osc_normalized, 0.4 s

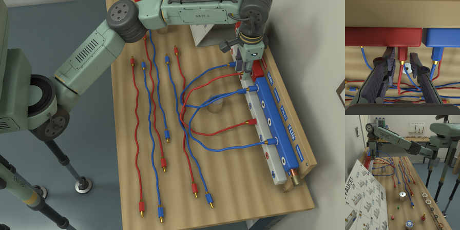R 834 61 164, 8 0 -100, 1 -100 0, 26. Base. Camera 516 -519 935, 8 51 -86, 99 -16 0

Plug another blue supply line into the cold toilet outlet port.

[-0.220, -0.062, 0.286, 0.002, 0.012, 0.000, 0.56, 0.000, 0.000, 0.000]
